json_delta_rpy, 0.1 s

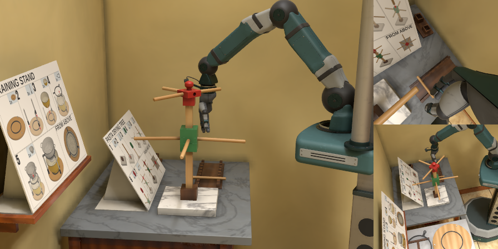R 553 45 233, -36 49 -79, 45 -65 -61, 20, tips 15 29 124, 21 64 125, 4 64 125. Base. Camera -419 1698 754, 52 -81 -26, -84 -54 0

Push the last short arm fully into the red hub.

{"arm": {"position": {"x": 2.8, "y": -4.0, "z": -27.9}, "rotation": {"roll": 0.0, "pitch": 0.1, "yaw": -1.9}, "grip": 0.20}}
